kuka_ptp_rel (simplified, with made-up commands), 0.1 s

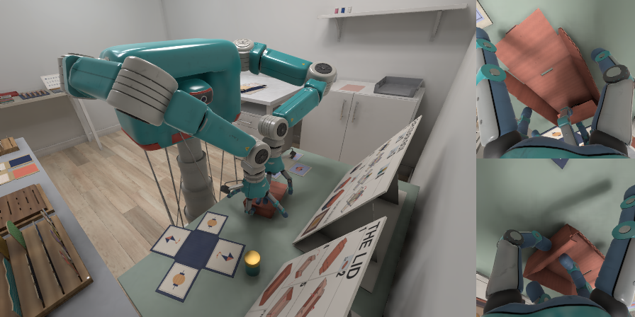R joints 96 14 -114 86 101 -46 -27, 393 1 17, -3 6 -100, -35 93 7, 19, tips 0 -17 111, 96 0 108, 0 16 111, -96 0 108. L joints 70 37 -88 110 65 -68 -56, 375 87 33, 8 -11 -99, 84 55 0, 119, tips 0 66 123, 95 0 109, 0 -66 123, -96 0 109. Torso joints 460. Base. Camera 760 -350 508, -67 53 -52, 65 76 -5

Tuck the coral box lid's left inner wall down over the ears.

R: GRIP(18.0)
L: PTP_REL {A1 -0.06, A2 -0.05, A3 -0.06, A4 -0.02, A5 -0.10, A6 0.05, A7 0.06}
L: GRIP(94.8)
L: SET_thumb({thumb_x 0.0, thumb_y -3.0, thumb_z 0.0})
L: SET_middle({middle_x 0.0, middle_y 3.5, middle_z 0.0})
